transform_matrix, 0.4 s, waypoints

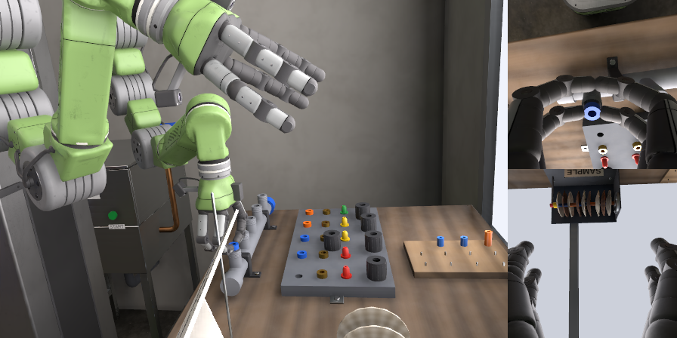R 568 -363 367, 82 0 -57, 0 100 0, 126, tips 18 -74 147, 18 74 147, -18 74 147, -18 -74 147. L 374 -90 55, 0 0 -100, 16 99 0, 0, tips 18 9 130, 18 -4 130, -18 -16 130, -18 16 130. Base. Camera 613 -794 409, -22 94 -26, 97 20 -10
right matrix: -0.573 0.001 0.819 0.568 0.000 1.000 -0.002 -0.363 -0.819 -0.001 -0.573 0.367; gripper: 0.126; thumb: 0.018 -0.074 0.147; index: 0.018 0.074 0.147; middle: -0.018 0.074 0.147; ring: -0.018 -0.074 0.147
left matrix: -0.987 0.162 0.001 0.374 0.162 0.987 0.000 -0.090 -0.001 0.000 -1.000 0.055; gripper: 0.000; thumb: 0.018 0.009 0.130; index: 0.018 -0.004 0.130; middle: -0.018 -0.016 0.130; ring: -0.018 0.016 0.130
base: 0.000 0.000 0.000

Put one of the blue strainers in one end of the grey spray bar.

right matrix: -0.573 0.001 0.820 0.568 -0.001 1.000 -0.002 -0.363 -0.820 -0.002 -0.573 0.367
left matrix: -0.987 0.160 0.001 0.374 0.160 0.987 0.001 -0.090 -0.001 0.001 -1.000 0.053; thumb: 0.018 0.010 0.129; index: 0.018 -0.004 0.129; middle: -0.018 -0.014 0.129; ring: -0.018 0.015 0.129
